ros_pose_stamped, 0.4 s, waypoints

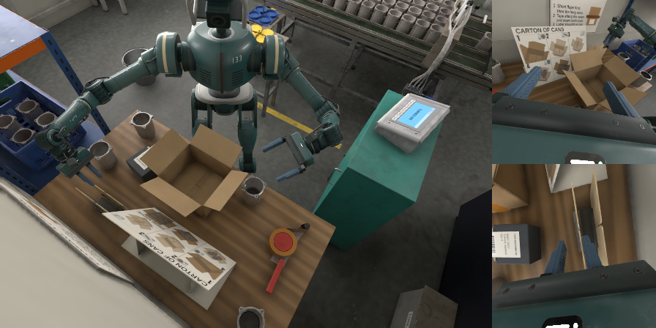R 513 -479 173, 24 38 -89, 85 -53 0, 30. L 551 178 355, 31 -89 -34, -94 -33 -1, 110. Base. Camera 1010 45 1099, -52 5 -85, 2 100 4
right_pose: {position: {x: 0.5128, y: -0.4786, z: 0.1732}, orientation: {x: -0.851, y: -0.471, z: -0.203, w: 0.112}}
right_gripper: {position: 0.0297}
left_pose: {position: {x: 0.5509, y: 0.1775, z: 0.3550}, orientation: {x: 0.666, y: -0.476, z: 0.470, w: 0.330}}
left_gripper: {position: 0.1100}
base: {forward: 0.0000, left: 0.0000, turn_left: 0.000}

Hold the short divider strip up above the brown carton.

right_pose: {position: {x: 0.4993, y: -0.5183, z: 0.1477}, orientation: {x: -0.865, y: -0.465, z: -0.168, w: 0.090}}
left_pose: {position: {x: 0.5508, y: 0.1780, z: 0.3557}, orientation: {x: 0.665, y: -0.476, z: 0.472, w: 0.330}}
base: {forward: -0.0002, left: 0.0001, turn_left: 0.000}
